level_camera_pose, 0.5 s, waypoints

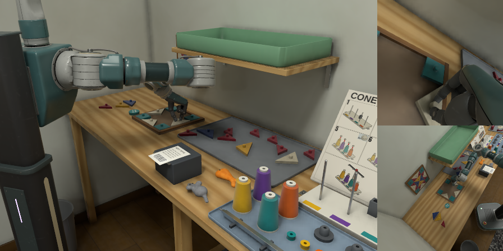R -60 522 1334, 1 100 1, 92 -1 40, 2, tips 16 33 124, 17 56 126, 7 45 63, -10 43 56, -22 42 51. Base. Camera 558, -1 39 92, 100 3 0
R485631584501600501592499540002t500500500i500500500m500500500r500500500l500500500 B500500500

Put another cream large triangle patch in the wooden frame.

R485632584502600501591498542000t501507498i501493497m500499500r500499501l501500500
